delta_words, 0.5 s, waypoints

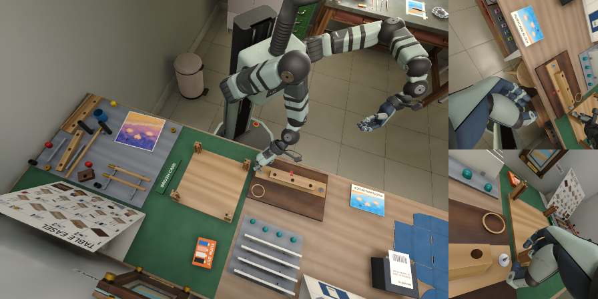R 198 888 325, 0 100 -6, -89 -3 -46, 19, tips 14 17 91, 14 61 92, 5 36 62, -8 34 55. L 581 718 447, -93 27 -24, -33 -91 25, 20, tips 12 -23 105, 18 -55 105, 4 -55 105, -10 -56 102. Base. Camera 962, 3 91 42, 100 -3 0

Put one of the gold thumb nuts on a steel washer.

R up 32 tipaway 0 close 1t500500500i500500500m500500500r500500500 L right 0 close 1t500500500i500500500m500501500r500500500
